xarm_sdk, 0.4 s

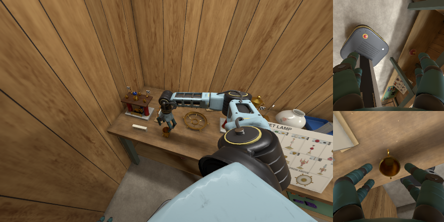R 443 -352 876, 0 0 -100, -99 -11 0, 61, tips 19 -39 131, 19 39 131, -19 39 131, -19 -39 131. L 240 171 787, 11 -37 -92, 67 -65 34, 112, tips 19 66 131, 19 -66 131, -19 -66 131, -19 66 131. Base. Head -42 45. Camera 112 -55 1453, 53 -47 -71, -67 -74 0
right.set_servo_cartesian([443.3, -352.0, 875.9, 180.0, 0.1, -83.7])
right.set_gripper_position(466)
right.move_thumb(18.6, -38.7, 130.8)
right.move_index(18.6, 38.8, 131.2)
right.move_middle(-18.6, 38.8, 131.0)
right.move_ring(-18.6, -38.7, 130.9)
left.set_servo_cartesian([239.5, 170.7, 787.1, 159.5, 10.4, 42.0])
left.set_gripper_position(850)
left.move_thumb(18.6, 66.1, 131.1)
left.move_index(18.6, -66.1, 131.0)
left.move_middle(-18.6, -66.1, 131.0)
left.move_ring(-18.6, 66.1, 131.0)
base.move(0.0, 0.0, 0.0)
head.move(-41.9, 44.9)

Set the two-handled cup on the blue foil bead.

right.set_servo_cartesian([439.3, -349.3, 866.5, 180.0, 0.2, -79.0])
right.set_gripper_position(468)
right.move_thumb(18.6, -38.8, 130.8)
right.move_index(18.6, 39.4, 131.0)
right.move_middle(-18.6, 38.3, 131.0)
right.move_ring(-18.6, -38.4, 130.9)
left.set_servo_cartesian([239.6, 170.8, 787.0, 159.5, 10.5, 42.0])
base.move(0.0, 0.1, 0.0)
